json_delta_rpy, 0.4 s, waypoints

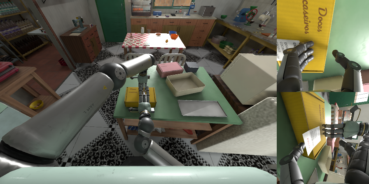R 518 -38 131, 93 0 -38, 38 0 93, 96, tips 0 -60 145, 23 103 129, 0 54 147, -23 102 129. L 685 -35 95, 7 0 -100, 100 0 7, 52, tips 0 36 145, 23 -33 147, 0 -34 147, -23 -34 147. Base. Head 0 49. Camera 130 -1 661, 66 0 -75, 0 -100 0

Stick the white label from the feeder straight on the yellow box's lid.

{"right": {"position": {"x": 1.3, "y": 0.7, "z": -5.1}, "rotation": {"roll": 0.0, "pitch": -0.2, "yaw": 0.0}, "grip": 0.69, "thumb": {"thumb_x": 0.0, "thumb_y": 2.1, "thumb_z": 0.1}, "index": {"index_x": 0.0, "index_y": -0.6, "index_z": 0.3}, "middle": {"middle_x": 0.0, "middle_y": -7.5, "middle_z": 0.0}, "ring": {"ring_x": 0.0, "ring_y": 0.1, "ring_z": -0.1}}, "left": {"position": {"x": 1.9, "y": 8.8, "z": 23.8}, "rotation": {"roll": -0.4, "pitch": -0.3, "yaw": 5.9}, "grip": 0.65, "thumb": {"thumb_x": 0.0, "thumb_y": 15.4, "thumb_z": 0.0}, "index": {"index_x": 0.0, "index_y": -16.7, "index_z": -0.1}, "middle": {"middle_x": 0.0, "middle_y": -16.7, "middle_z": 0.0}, "ring": {"ring_x": 0.0, "ring_y": -16.5, "ring_z": -0.1}}, "base": {"forward": 0.1, "left": -0.1, "turn_left": 0.0}, "head": {"pan": 0.1, "tilt": 0.0}}
